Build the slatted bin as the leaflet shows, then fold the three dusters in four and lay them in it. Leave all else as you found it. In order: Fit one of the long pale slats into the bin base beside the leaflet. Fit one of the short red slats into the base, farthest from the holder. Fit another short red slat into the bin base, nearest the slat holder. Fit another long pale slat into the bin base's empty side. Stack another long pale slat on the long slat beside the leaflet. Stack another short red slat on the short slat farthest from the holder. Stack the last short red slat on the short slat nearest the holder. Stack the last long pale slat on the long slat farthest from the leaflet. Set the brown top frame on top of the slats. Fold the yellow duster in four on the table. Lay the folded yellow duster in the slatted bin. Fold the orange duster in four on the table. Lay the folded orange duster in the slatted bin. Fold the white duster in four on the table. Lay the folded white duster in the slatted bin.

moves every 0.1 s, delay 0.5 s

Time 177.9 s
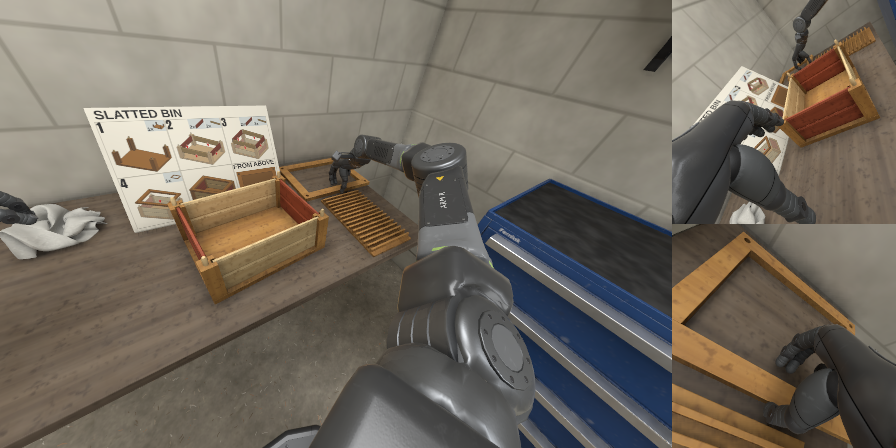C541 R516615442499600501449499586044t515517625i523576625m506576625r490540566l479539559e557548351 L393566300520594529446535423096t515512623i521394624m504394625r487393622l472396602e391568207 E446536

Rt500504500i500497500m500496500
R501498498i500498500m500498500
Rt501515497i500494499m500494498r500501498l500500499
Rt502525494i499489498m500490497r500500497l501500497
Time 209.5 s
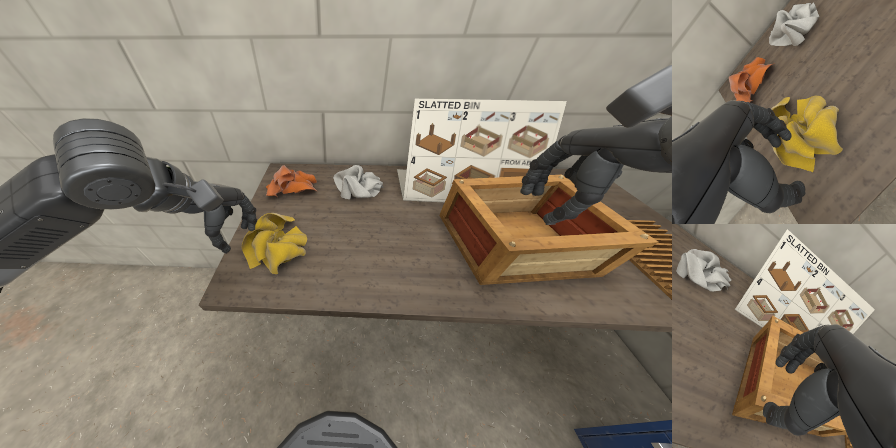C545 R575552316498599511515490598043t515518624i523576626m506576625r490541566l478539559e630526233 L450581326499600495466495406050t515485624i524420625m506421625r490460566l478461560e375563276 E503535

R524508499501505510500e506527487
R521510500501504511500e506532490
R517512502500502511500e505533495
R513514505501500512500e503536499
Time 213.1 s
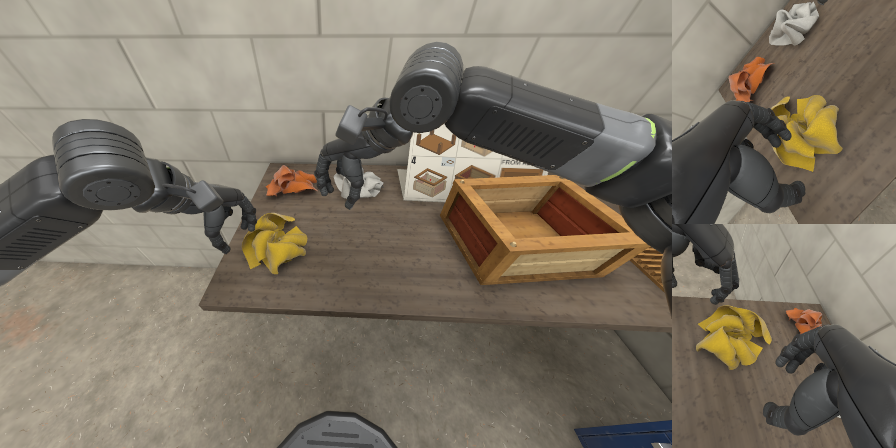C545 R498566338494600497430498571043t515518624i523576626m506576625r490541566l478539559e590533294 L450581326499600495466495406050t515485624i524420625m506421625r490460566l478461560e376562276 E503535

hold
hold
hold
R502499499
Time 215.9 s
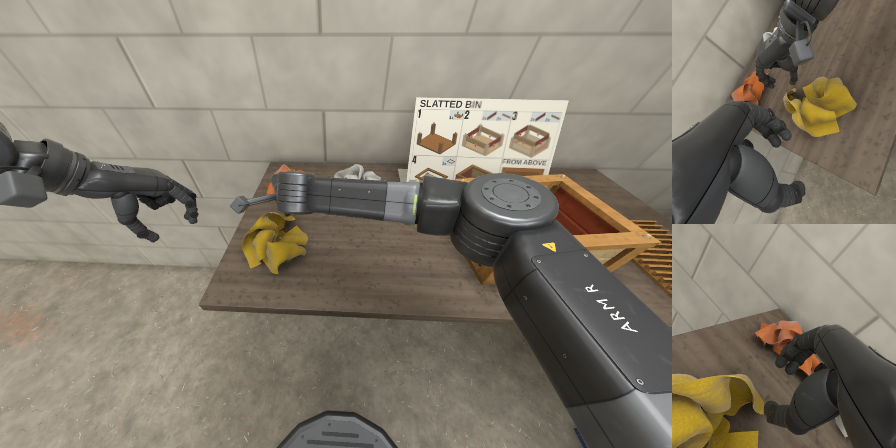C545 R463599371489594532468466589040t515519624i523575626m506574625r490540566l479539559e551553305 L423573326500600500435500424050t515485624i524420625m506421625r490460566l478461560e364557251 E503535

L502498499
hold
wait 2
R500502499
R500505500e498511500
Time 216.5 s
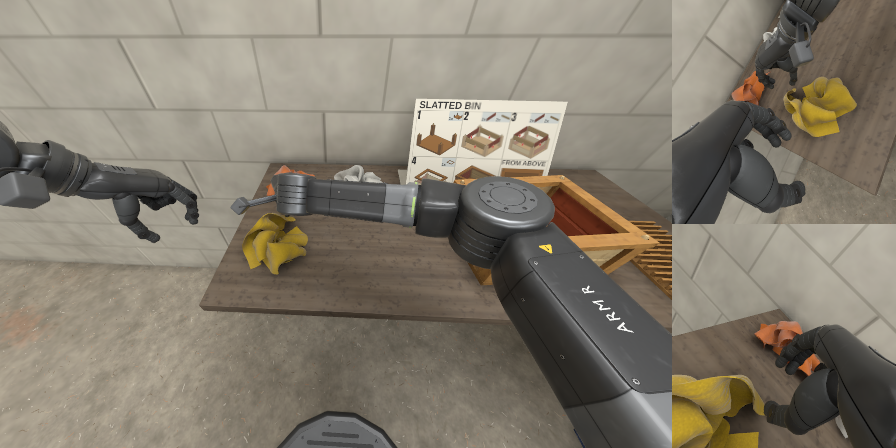C545 R463599371488594532468466588040t515519624i523575626m506574625r490540566l479539559e551553305 L422573326500600500435500424050t515485624i524420625m506421625r490460566l478461560e364557252 E503535

R500510500e498517500
R501512500e497518500
R500514500e497517499
R500514500e497517498
R499514500500499500500e496518498
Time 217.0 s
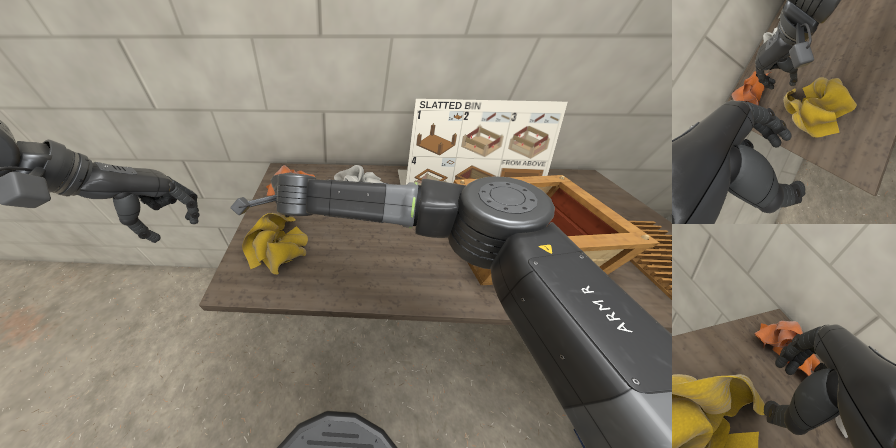C545 R463600371488594532468466588040t515519624i523575626m506574625r490540566l479539559e551554305 L423573326500600500435500424050t515485624i524420625m506421625r490460566l478461560e364557252 E503535

R500513500e497516498
R500512500
R501508500
hold
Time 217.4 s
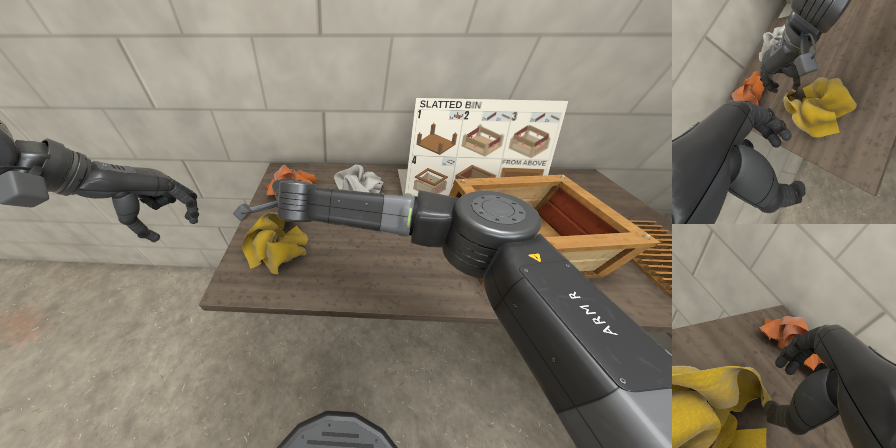C545 R463605371489594532468466588040t515519624i523575626m506574625r490540566l479539559e550561304 L423573326500600500435500424050t515485624i524420625m506421625r490460566l478461560e364557252 E503535

R501501499
hold
R501499499
hold
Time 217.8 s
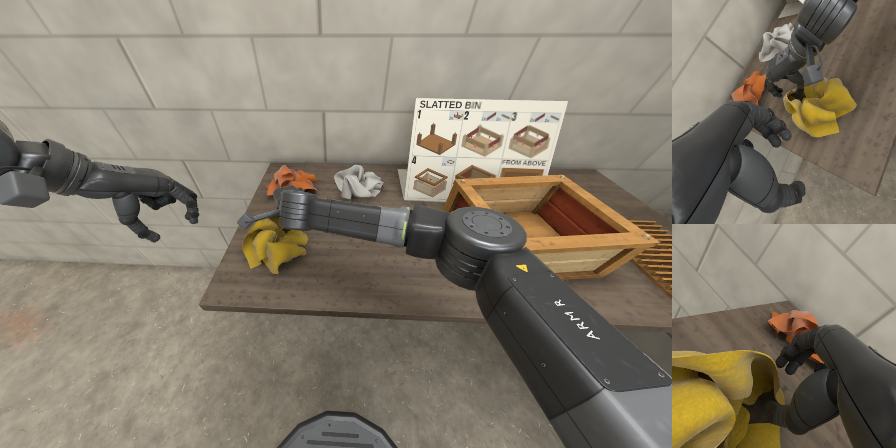C545 R462610372488594532467466588040t515519624i523575626m506574625r490540566l479539559e550566304 L423573326500600500435500424050t515485624i524420625m506421625r490460566l478461560e364557252 E503535

Rt500504500i500495500m500495500
hold
Rt500504500i500495500
Rt500503500i500495500m500495500
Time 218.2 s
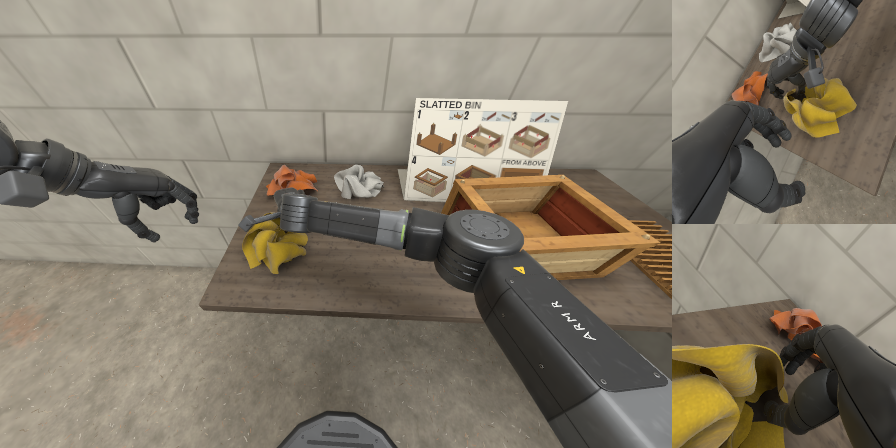C545 R462611372488594532467466588040t515519624i523575626m506574625r490540566l479539559e550566304 L423573326500600500435500424050t515485624i524420625m506421625r490460566l478461560e364557252 E503535

Rt500503500i500495500
Rt500503500i500494500m500495500
Rt500503500i500494500m500495500
Rt500503500i500494500m500495500
Rt499504500i500494500m500495500
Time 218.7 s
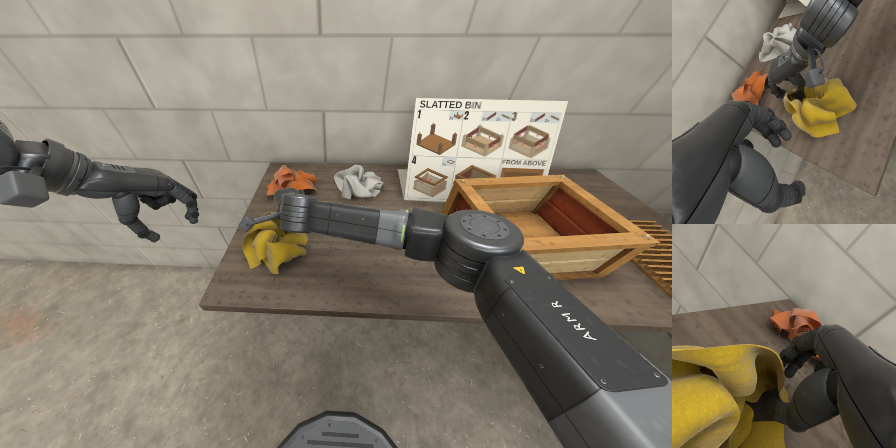C545 R462611372488594532467466588030t515523624i523568626m506568625r490540566l479539559e550566304 L423573326500600500435500424050t515485624i524420625m506421625r490460566l478461560e364557252 E503535

Ri500494500m500495500
Rt500504500i500494499m500495500
Rt500504500i500494499m500495500
Rt500504500i500495500m500495500
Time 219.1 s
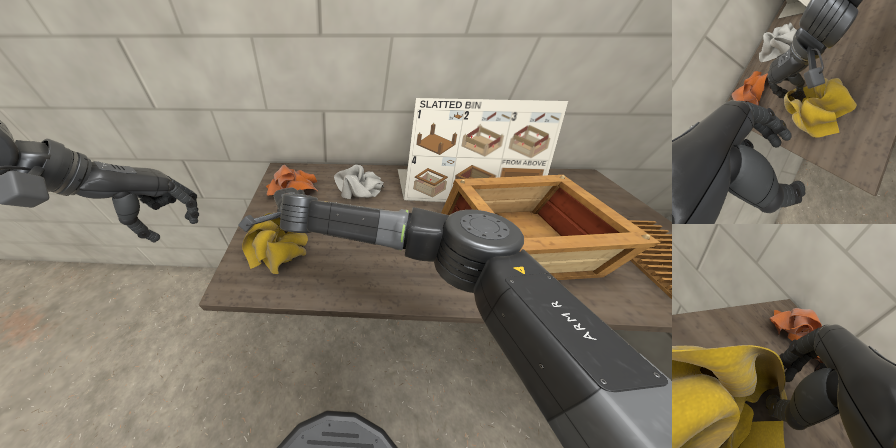C545 R462611372488594532467466588020t516527624i523561626m506562625r490540566l479539559e550566304 L423573326500600500435500424050t515485624i524420625m506421625r490460566l478461560e364557252 E503535

Rt500504500i500496500m500495500
Rt500504500i500495499m500495500
Rt500504500i500495499m500495500
Rt500505500m500495500
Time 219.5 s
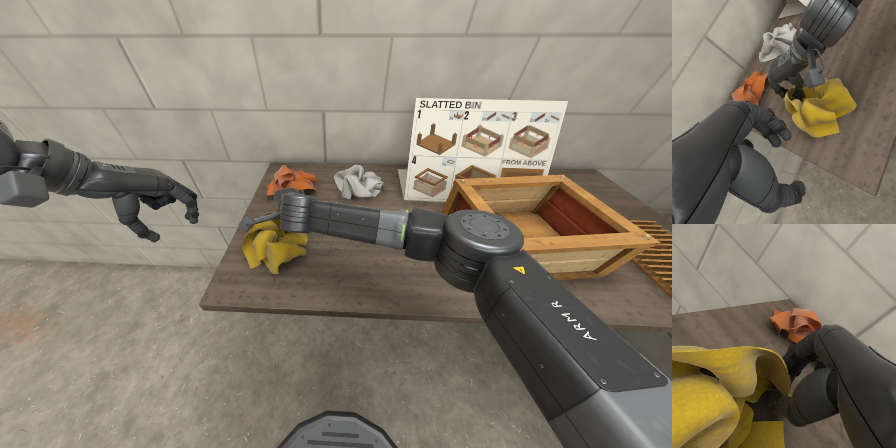C545 R462611372488594532468466588008t515531624i523554625m506556625r490540566l479539559e550566304 L423573326500600500435500424050t515485624i524420625m506421625r490460566l478461560e364557252 E503535

Rt500506500
Rt500506498i499498499m499496498
Rt501514495i498493497m499492495r500500498l500500499
Rt502522492i496489495m498488493r500500497l500500497
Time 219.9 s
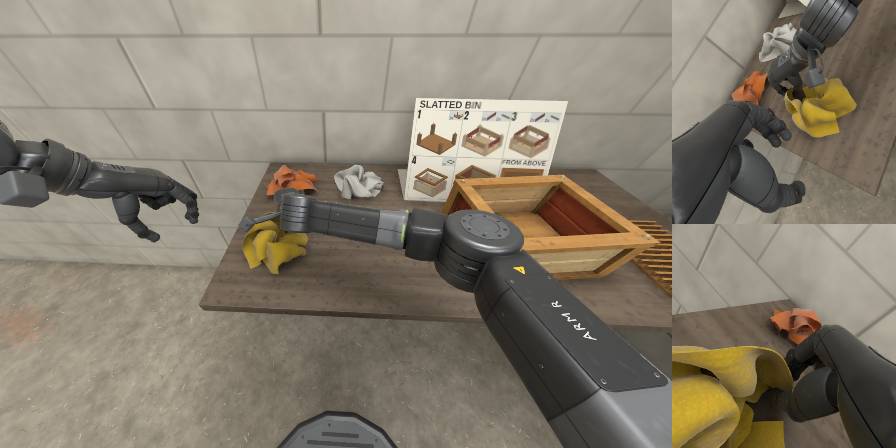C545 R462611372488594532467466588000t515535625i524549625m507551626r490540566l479539559e550566304 L423573326500600500435500424050t515485624i524420625m506421625r490460566l478461560e364557252 E503535

Rt502524491i496488495m498488493
Rr500500497l501500497
Rr500500497
Rl501501498
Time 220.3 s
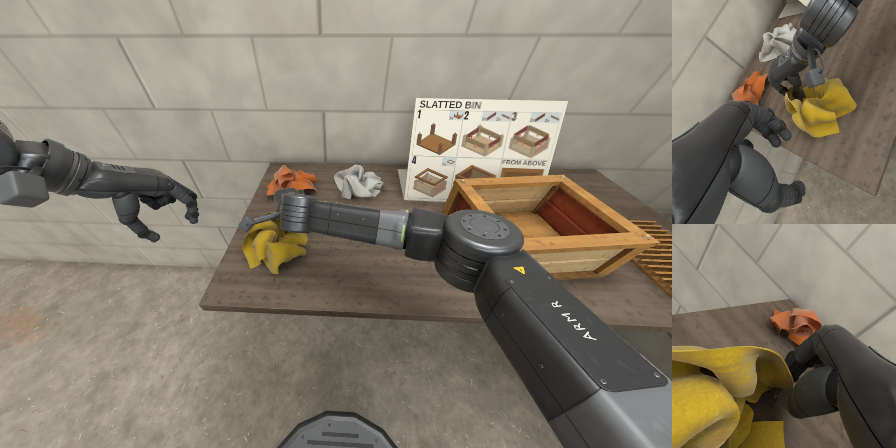C545 R462611372488594532467466588000t515535625i525549625m506549626r490540566l479539559e550566304 L423573326500600500435500424050t515485624i524420625m506421625r490460566l478461560e364557252 E503535

Ri494491496r500500497l500500498
Rl500500498
Rr500501497l500500498
Ri496489496l500501498
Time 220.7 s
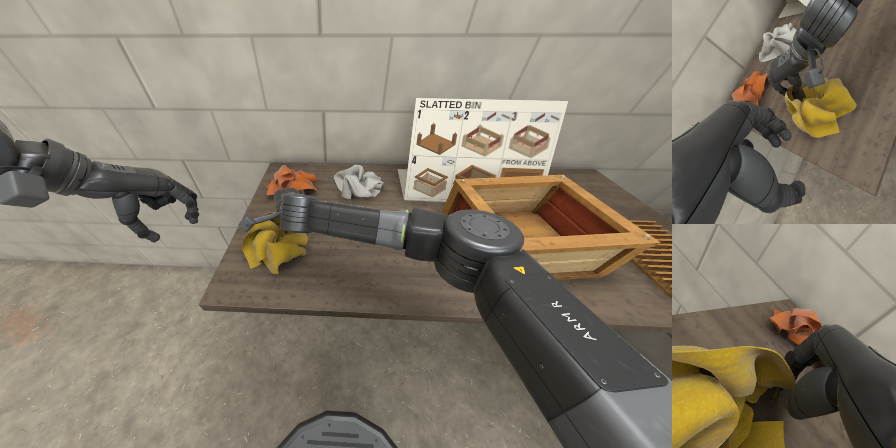C545 R462611372488594532467466588000t514537624i526547625m508549626r490540562l479539556e550566304 L423573326500600500435500424050t515485624i524420625m506421625r490460566l478461560e364557252 E503535

Rr500501498
R501496499l500501499
R502491498r499501499l500501499
R504483498
R506476497r500501499
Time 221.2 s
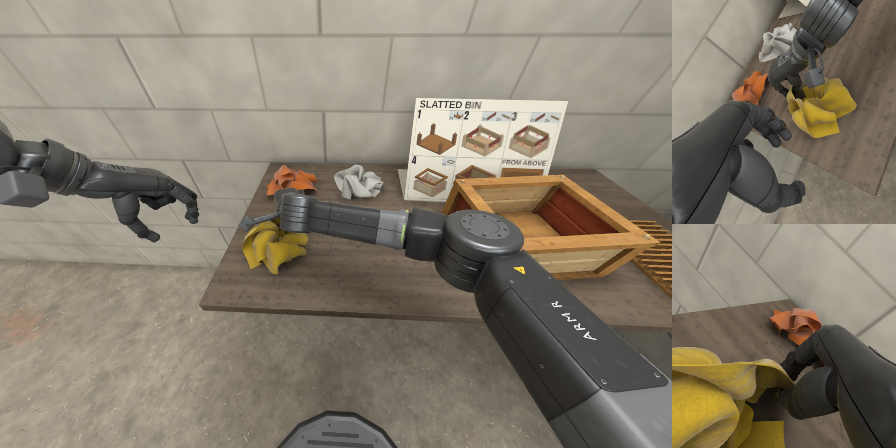C545 R462611372488594532468466588000t514537624i524548625m508549626r490541558l479540552e550566304 L423573326500600500435500424050t515485624i524420625m506421625r490460566l478461560e364557252 E503535

R509472496500501500500r500501499
R510472495
R513473495500501500500
R516475493500501500500e515485501
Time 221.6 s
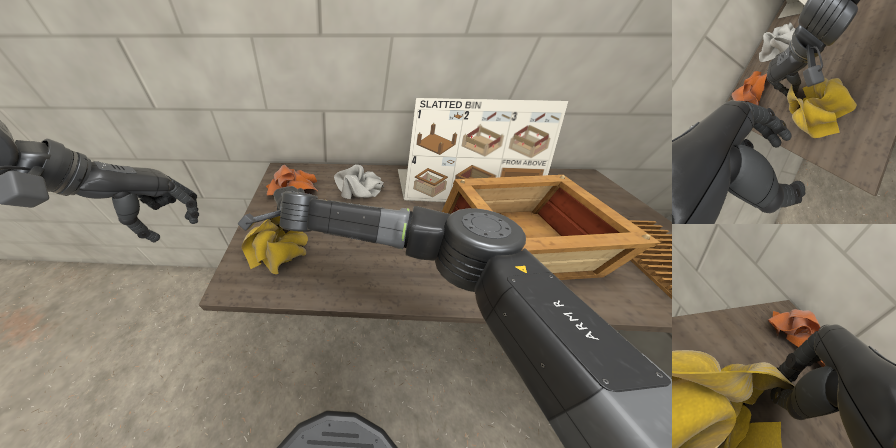C545 R463608371488594532467466588000t514536625i525547625m508549626r490542557l478541551e551565304 L423573326500600500435500424050t515485624i524420625m506421625r490460566l478461560e364557252 E503535

R520478492500502500500e518486500
R523482491500502500500e520489499
R524484491500503500500e521492498
R526486491500503500500e522493498
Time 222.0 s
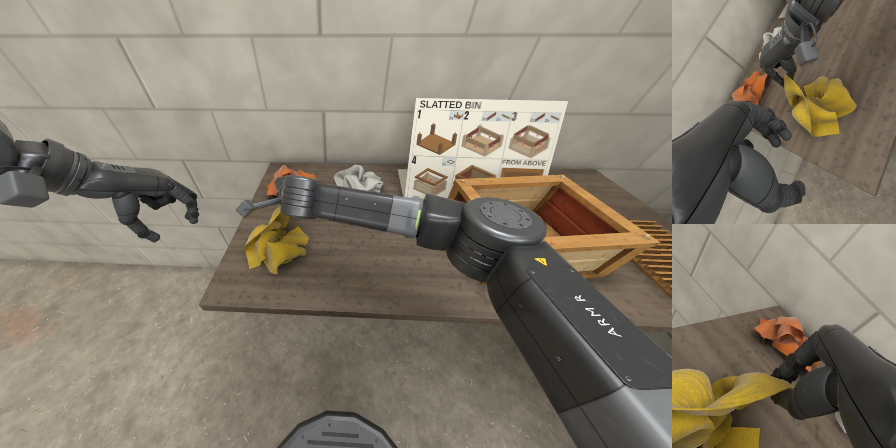C545 R466598370489594532468466589000t513537624i525546624m508549626r490542556l478542551e555560305 L423573326500600500435500424050t515485624i524420625m506421625r490460566l478461560e364557252 E503535

R526487491500503500500e522493497
R526487491500503500500e522493496
R526486490e522493495
R526487490500502500500e522494495
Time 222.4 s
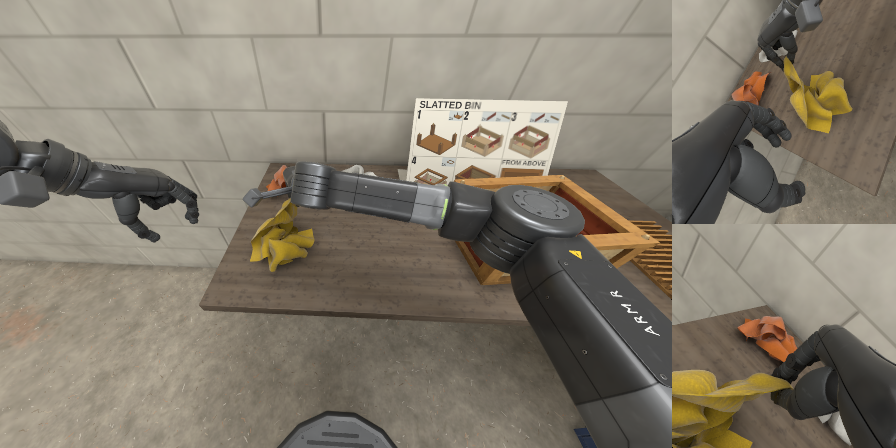C545 R474591367489594533471466589000t513537624i525546624m508549626r490543556l478542551e563556304 L423573326500600500435500424050t515485624i524420625m506421625r490460566l478461560e364557252 E503535

R524488491500503500500e519494495
R519491493
R513493495
hold
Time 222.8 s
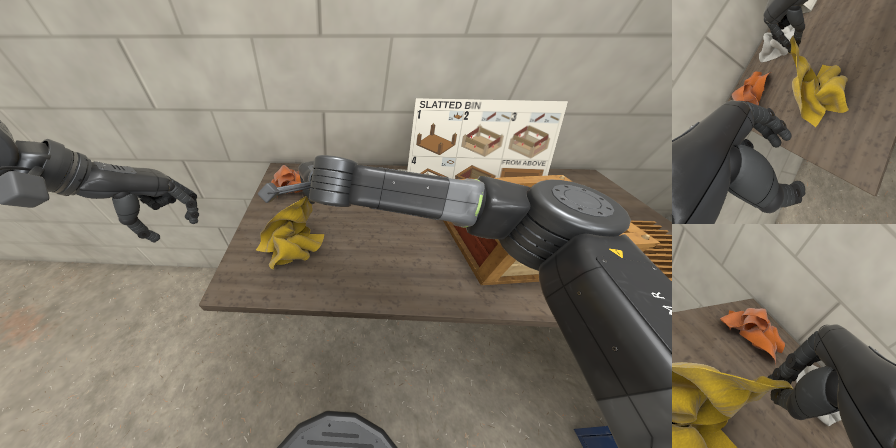C545 R485586364491594533474465590000t513537624i525546624m508549626r490543556l478542551e572553303 L423573326500600500435500424050t515485624i524420625m506421625r490460566l478461560e364557252 E503535

hold
hold
hold
hold
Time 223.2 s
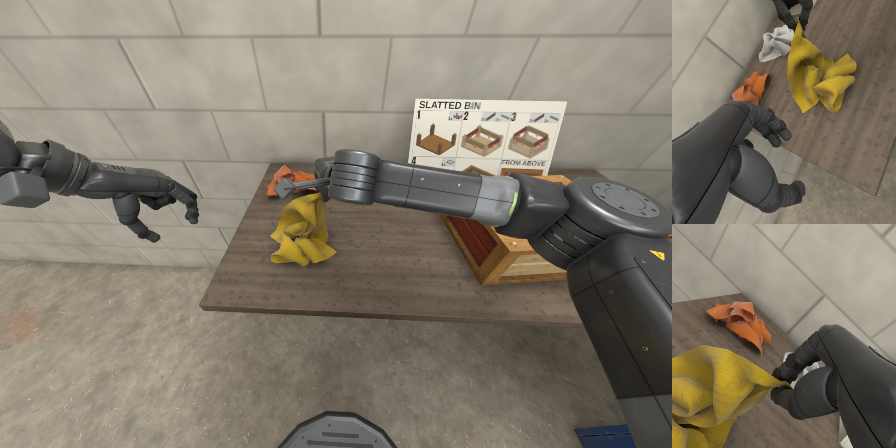C545 R492582361491594534477465591000t513537624i525546624m508549626r490543556l478542551e579551301 L422573326500600500435500424050t515485624i524420625m506421625r490460566l478461560e364557252 E503535

hold
hold
R505491498501501500500
R509482497
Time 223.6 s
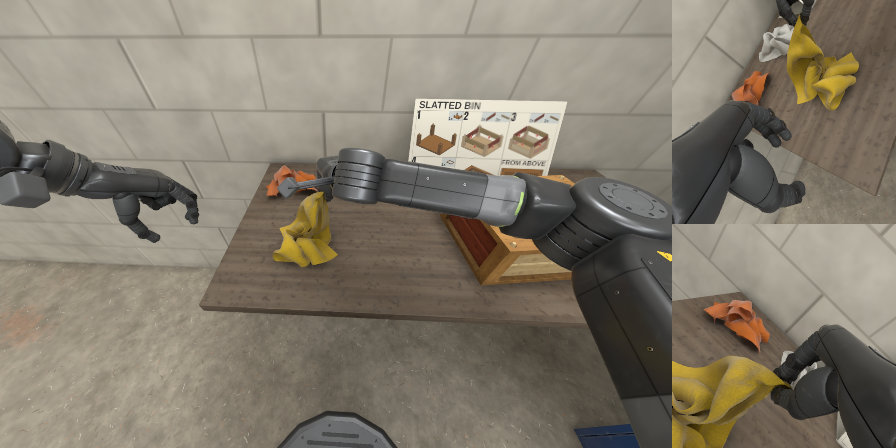C545 R492582361492594533477465591000t513537624i525546624m508549626r490543556l478542551e579551301 L422573326500600500435500424050t515485624i524420625m506421625r490460566l478461560e364557252 E503535

R514470496503502501500
R517463496504502501500
R519459495504502501500e513480493
R520458496504502501500e513478492
R519458495504502501500e512481492
R518459495504503501500e511483492
R518459495505503501500e510483492
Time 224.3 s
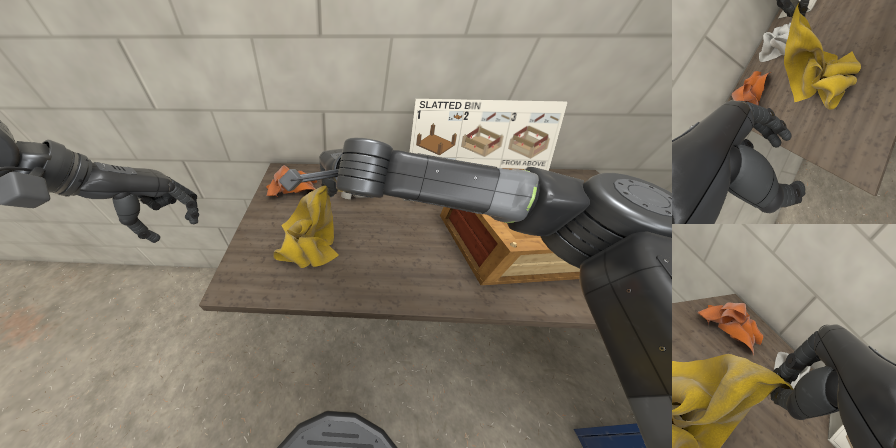C545 R496575360492593536479463590000t513537624i525546624m508549626r490543556l478542551e583547299 L423573326500600500435500424050t515485624i524420625m506421625r490460566l478461560e364557252 E503535

R518458495506503501500e510482491
R518459495506503501500e509483491
R517458495506503501500e507482491
R517458495506503501500
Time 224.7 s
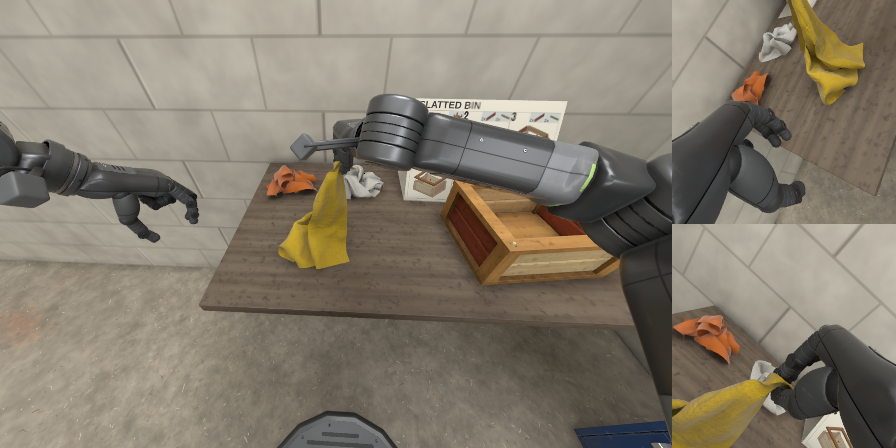C545 R503558359492591542482458589000t513537624i525546624m508549626r490543556l478542551e588539296 L422573326500600500435500424050t515485624i524420625m506421625r490460566l478461560e364557252 E503535

R518458495506503501500
R517458495506503501500
R517460495506503501500
R514465496506503501500
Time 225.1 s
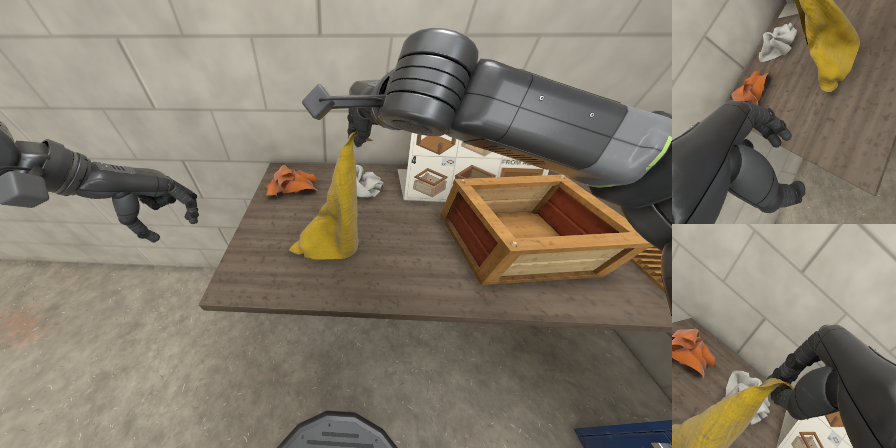C545 R510542358492587549486451586000t513536624i525546624m508549626r490543556l478542551e592532292 L422573326500600500435500424050t515485624i524420625m506421625r490460566l478461560e364557252 E503535

R511475497e503488493
R506486498502501500500e501493496
Re501497498
hold
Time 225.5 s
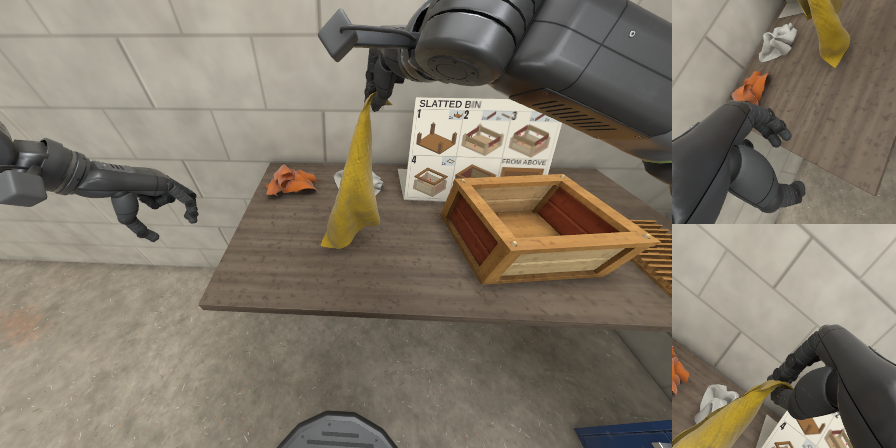C545 R516525356493583556490444582000t513536624i524546624m508549626r490543556l478542551e594527289 L422573326500600500435500424050t515485624i524420625m506421625r490460566l478461560e364557252 E503535

hold
hold
hold
hold
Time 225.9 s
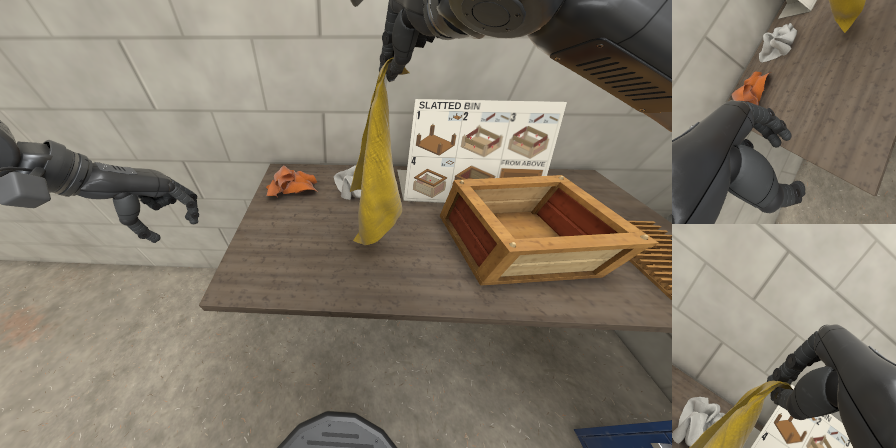C545 R520517356494580560492440580000t513536625i524546624m508549626r490543556l478542551e595524287 L422573326500600500435500424050t515485624i524420625m506421625r490460566l478461560e364557252 E503535

hold
hold
L505499504498499497500
L510499510496498494500
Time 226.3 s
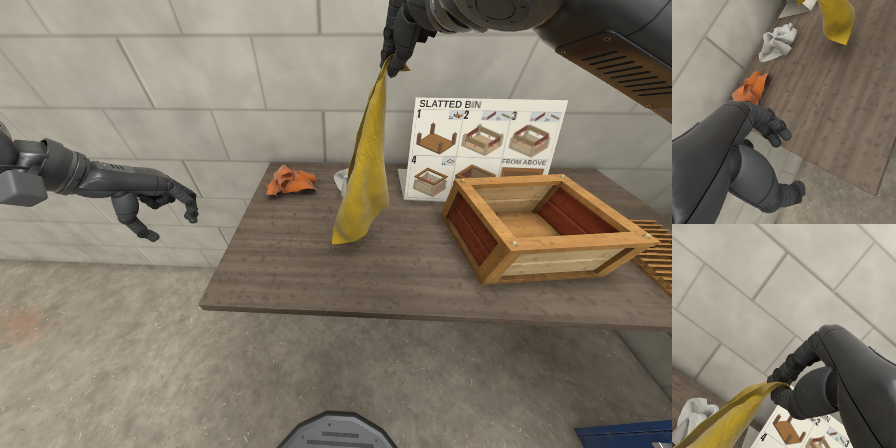C545 R520517356494580560492440580000t513536625i524546624m508549626r490543556l478542551e595524287 L422573326500600500435500424050t515485624i524420625m506421625r490460566l478461560e364557252 E503535

L517500517494496489500
L521500521492495486500
L524501523491495484500
L524501524491495484500
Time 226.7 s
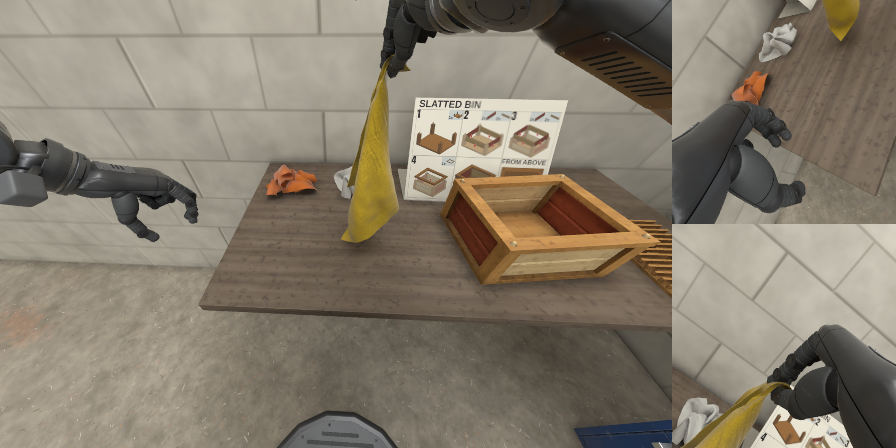C545 R520517356494580560492440580000t513536625i524546624m508549626r490543556l478542551e595524287 L422573326500600500435500424050t515485624i524420625m506421625r490460566l478461560e364557253 E503535

L524501524491495484500e512508523
L523501523491495484500
L523501523491495484500
L524502523491495484500
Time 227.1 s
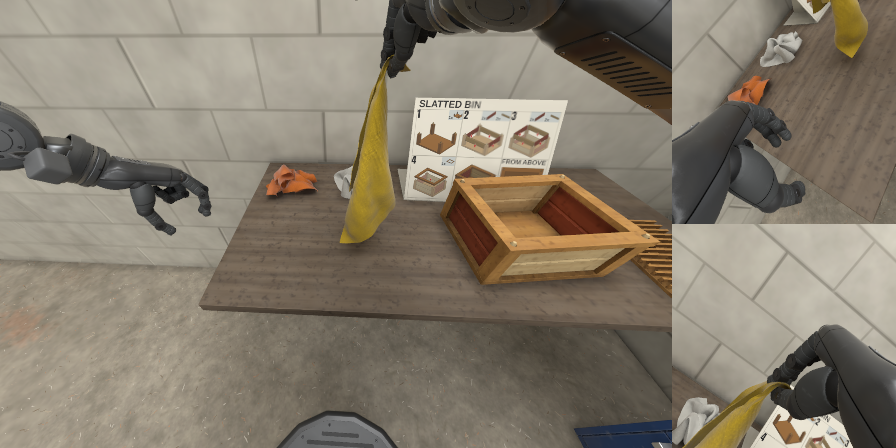C545 R520517356494580560492440580000t513536625i524546624m508549626r490543556l478542551e595524287 L429573332516598491440503420050t515485624i524420625m506421625r490460566l478461560e368561262 E503535

L524502523491494484500
L524502523491494484500
L523502523492494484500
L524502523492495484500
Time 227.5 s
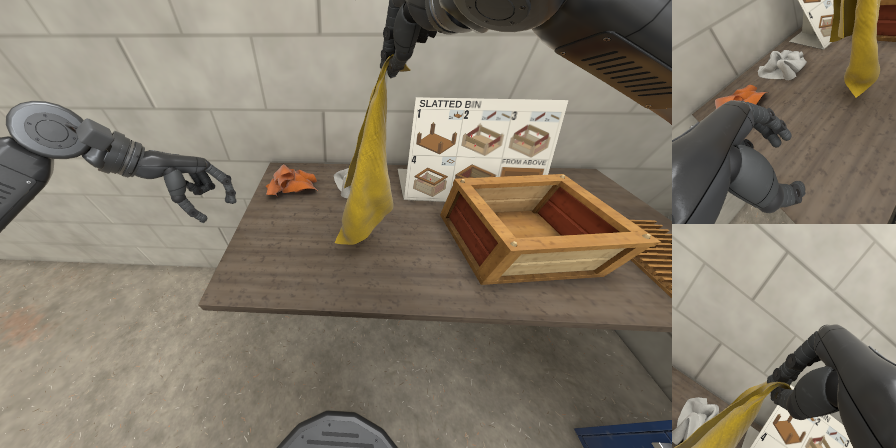C545 R519517355494580560492440580000t513536625i524546624m508549626r490543556l478542551e595524287 L439574342538591480446504416050t515485624i524420625m506421625r490460566l478461560e373565271 E503535

L524503523491495484500
L525503523491495484500
L525502523491494483500
L524502521491495484500
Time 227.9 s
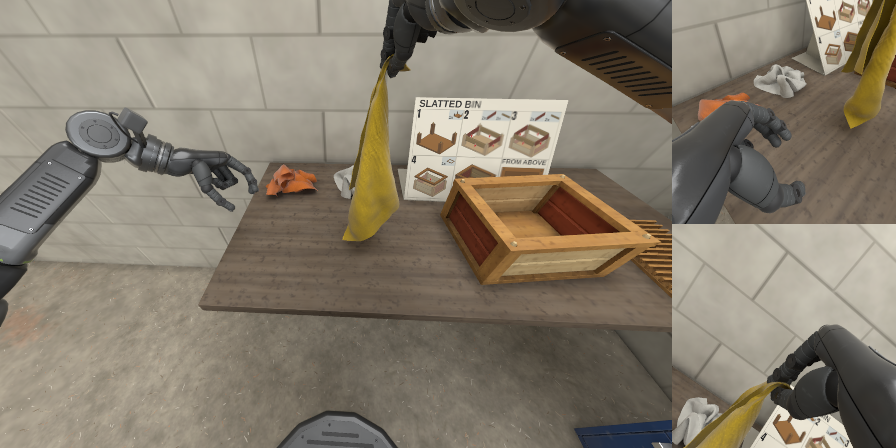C545 R519517355494580560492440580000t513536625i524546624m508549626r490543556l478542551e595524287 L449575351558577473453504412050t515485624i524420625m506421625r490460566l478461560e379570279 E503535

L520502517493496487500
L515501513495497491500
L508500506497498495500
L503499501499499498500
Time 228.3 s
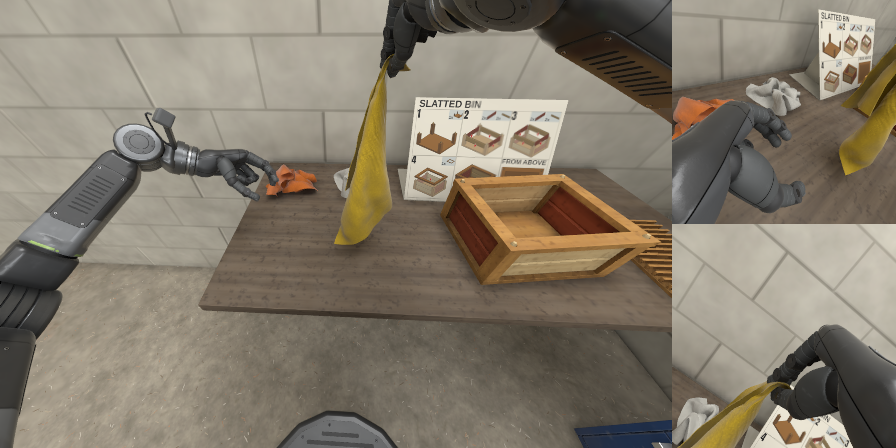C545 R519517355494580560492440580000t513536625i524546624m508549626r490543556l478542551e595524287 L459575360575558469460503408050t515485624i524420625m506421625r490460566l478461560e387576285 E503535

L500499499
hold
hold
hold
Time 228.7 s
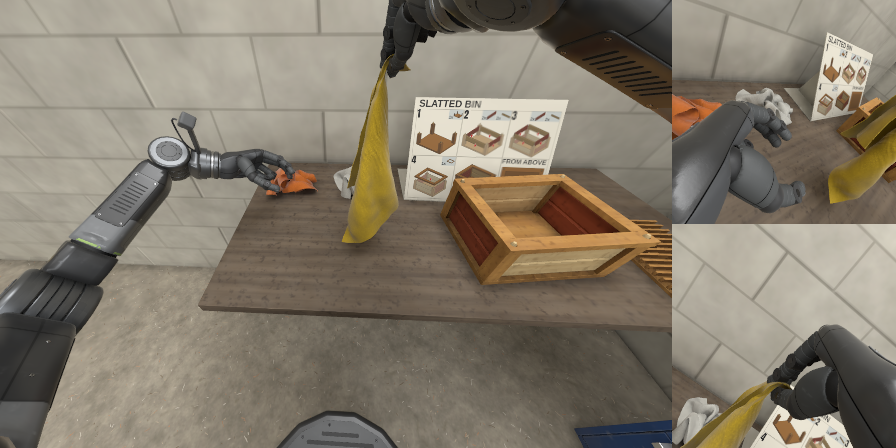C545 R519517355494580560492440580000t513536625i524546624m508549626r490543556l478542551e595524286 L467576367585542468465500406050t515485624i524420625m506421625r490460566l478461560e393580289 E503535

hold
hold
hold
hold
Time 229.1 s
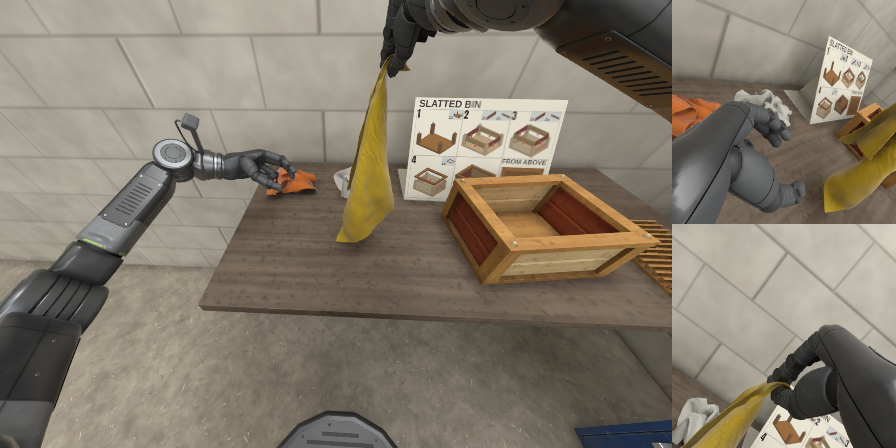C545 R519517355494580560492440580000t513536625i524546624m508549626r490543556l478542551e595524287 L467576367586541468465500406050t515485624i524420625m506421625r490460566l478461560e393580289 E503535

hold
hold
hold
hold
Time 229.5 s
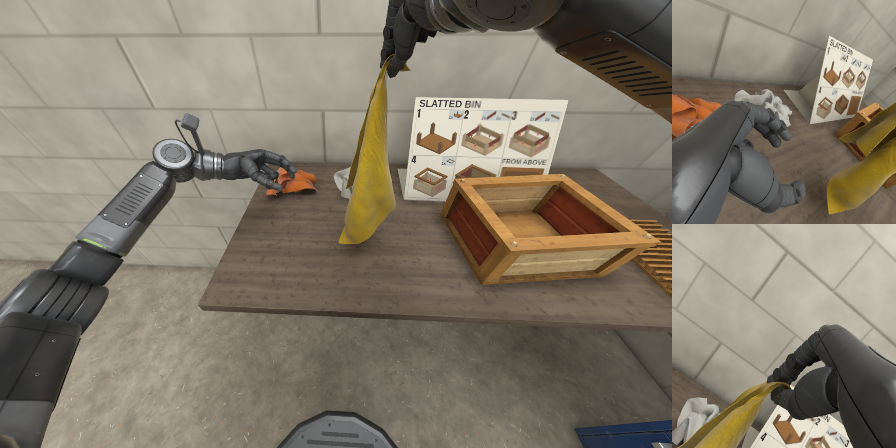C545 R519517355494580560492440580000t513536625i524546624m508549626r490543556l478542551e595524287 L467576367585541468465500406050t515485624i524420625m506421625r490460566l478461560e393580289 E503535

hold
hold
hold
hold
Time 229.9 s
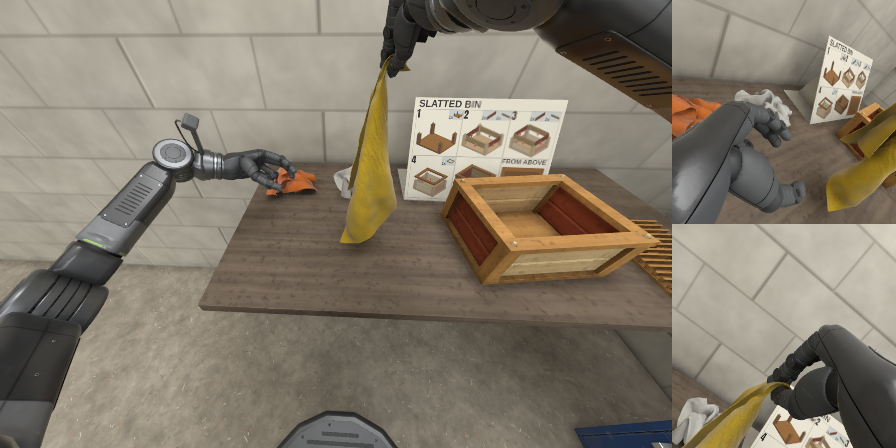C545 R519517355494580560492440580000t513536625i524546624m508549626r490543556l478542551e595524287 L467576367585541468465500406050t515485624i524420625m506421625r490460566l478461560e393580289 E503535

hold
hold
hold
hold
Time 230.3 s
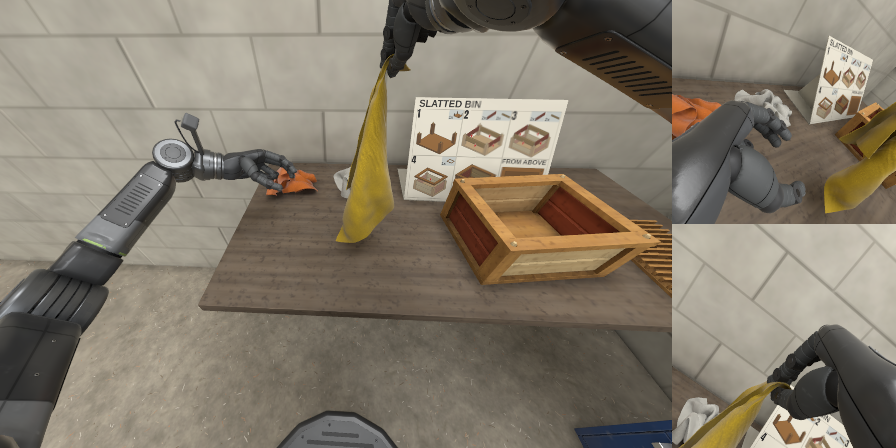C545 R519517355494580560492440580000t513536625i524546624m508549626r490543556l478542551e595524287 L467576367585541468465500406050t515485624i524420625m506421625r490460566l478461560e393580289 E503535

hold
hold
hold
hold
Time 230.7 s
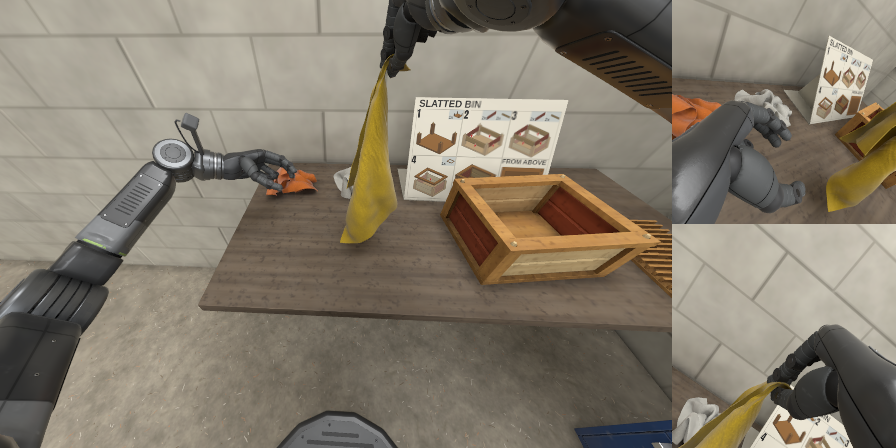C545 R519517355494580560492440580000t513536625i524546624m508549626r490543556l478542551e595524287 L467576367585541468465500406050t515485624i524420625m506421625r490460566l478461560e393580289 E503535

hold
hold
hold
hold
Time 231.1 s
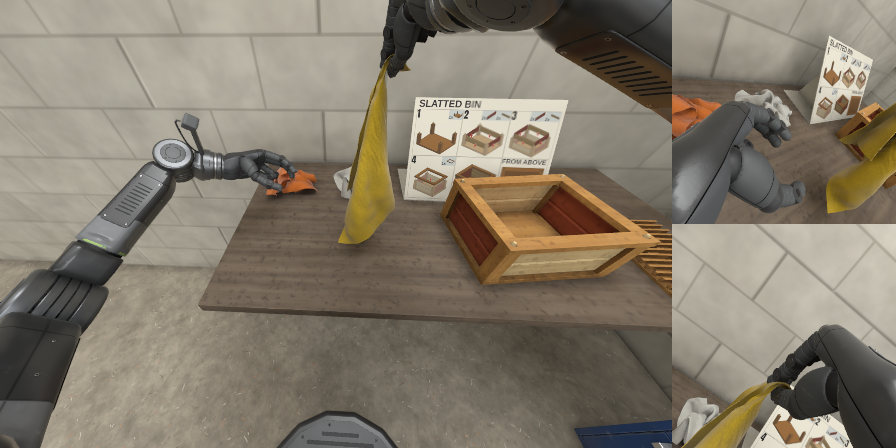C545 R519517355494580560492440580000t513536625i524546624m508549626r490543556l478542551e595524287 L467576367585541468465500406050t515485624i524420625m506421625r490460566l478461560e393580289 E503535

hold
hold
hold
hold
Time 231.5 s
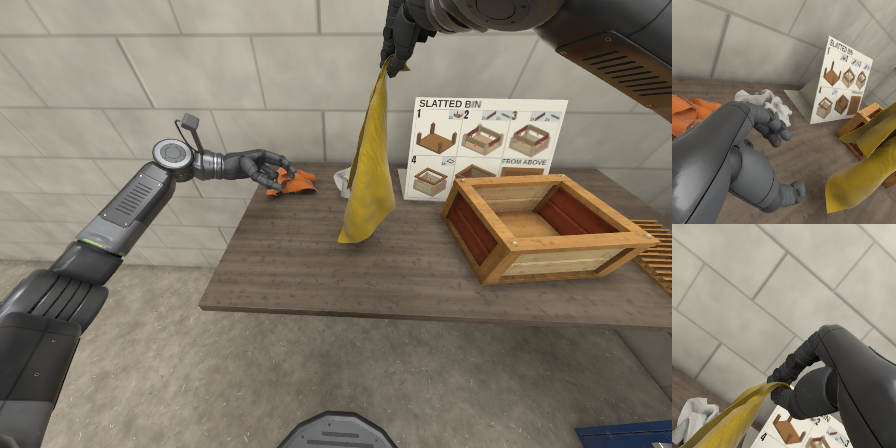C545 R519517355494580560492440580000t513536625i524546624m508549626r490543556l478542551e595524287 L467576367585541468465500406050t515485624i524420625m506421625r490460566l478461560e393580289 E503535

hold
hold
hold
hold
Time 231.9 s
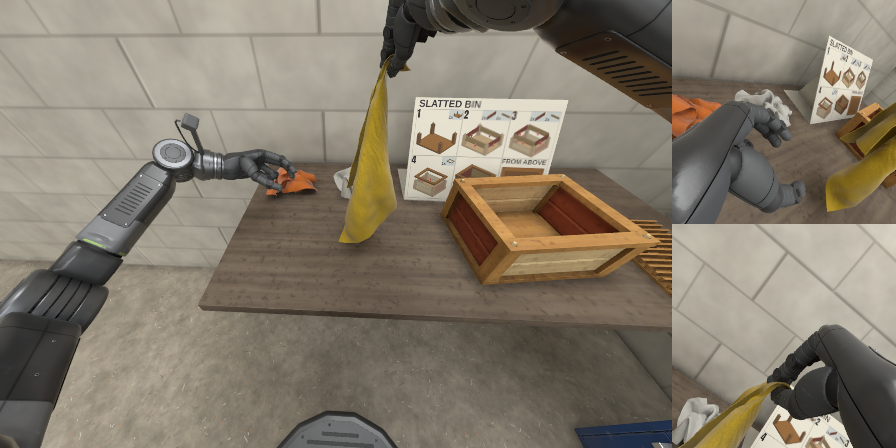C545 R519517355494580560492440580000t513536625i524546624m508549626r490543556l478542551e595524287 L467576367585541468465500406050t515485624i524420625m506421625r490460566l478461560e393580289 E503535

hold
hold
hold
hold
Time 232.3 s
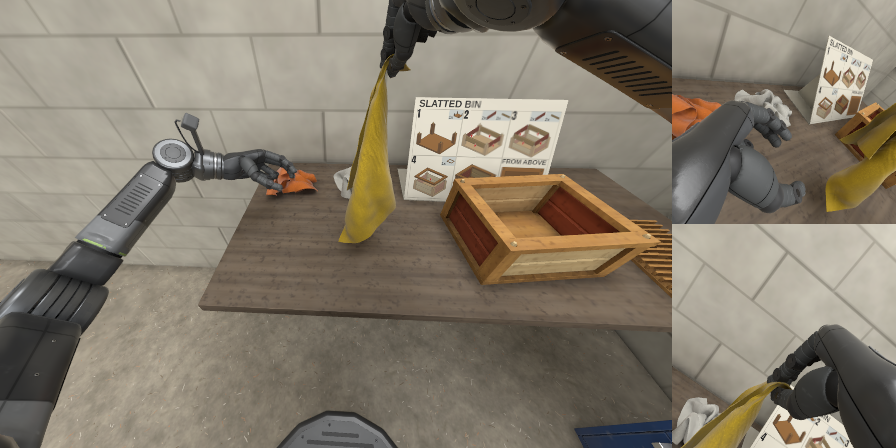C545 R519517355494580560492440580000t513536625i524546624m508549626r490543556l478542551e595524287 L467576367585541468465500406050t515485624i524420625m506421625r490460566l478461560e393580289 E503535

hold
hold
hold
hold
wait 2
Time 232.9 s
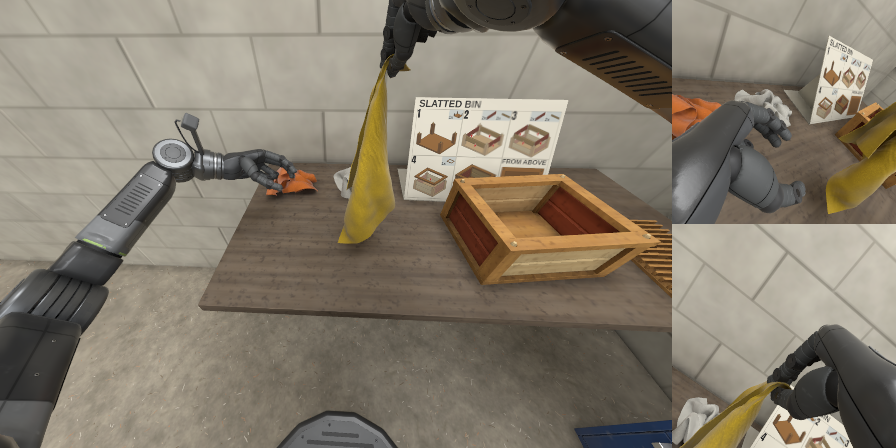C545 R519517355494580560492440580000t513536625i524546624m508549626r490543556l478542551e595524287 L467576367585541468465500406050t515485624i524420625m506421625r490460566l478461560e393580289 E503535

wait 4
L501498499500499500500t500499500
L504497496499496499500t500493500i500506500m500506500
L507496492499492498500t500489500i500512500m500511500
L512493487498487496500t501495500i500502500m500502500l500500499
L515491483497483495500t502484497i499507499m500506498r500500498l501500498e478496479
L518490481497482494500t500499500i500504500m500503500r499500500l501500500e477490480
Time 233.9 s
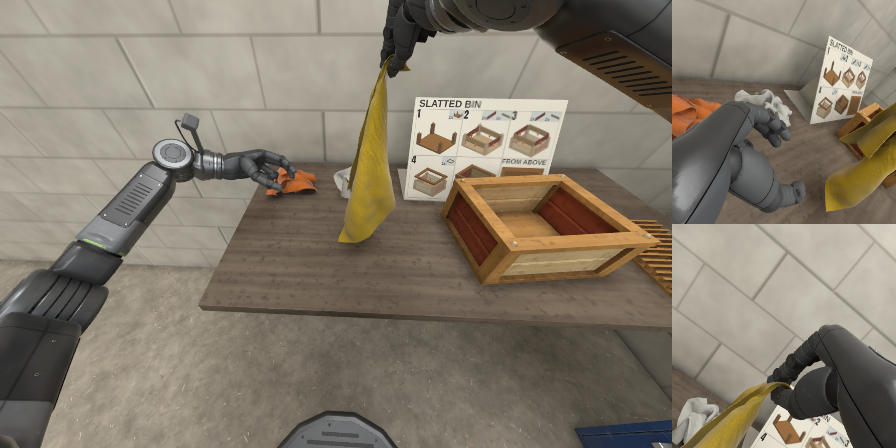C545 R519517355494580560492440580000t513536625i524546624m508549626r490543556l478542551e595524287 L467576367586541469466500406050t515485624i524420625m506421625r490460566l478461560e393580289 E503535

L518491480497481494500t500500501e480486483
L519491481496482494500t499502501i501500500m500499501r500500501l500500501e486491488
L518490481496483494500t501485496i499507498m500506498r500500498l500500498e494500492
L519490481496482494500t500501500i501500500m500501500r501500500l500501500
